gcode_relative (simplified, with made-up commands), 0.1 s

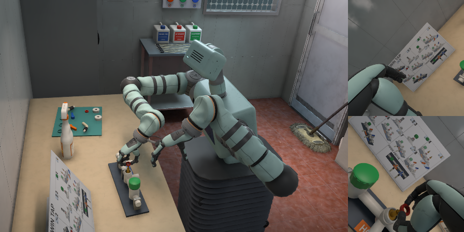R 486 101 113, 0 0 -100, 99 14 0, 8, tips 15 25 90, 15 53 92, 5 37 57. L 406 365 329, -1 0 -100, -100 0 1, 81, tips 13 10 103, 18 -89 104, 3 -90 105. Base. Camera 676 1163 973, -28 -82 -50, -96 27 8

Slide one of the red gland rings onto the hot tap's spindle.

T1 G91 G1 X-0.3 Y0.4 Z-1.6 A-0.1 B0.1 C-0.6 S4.4
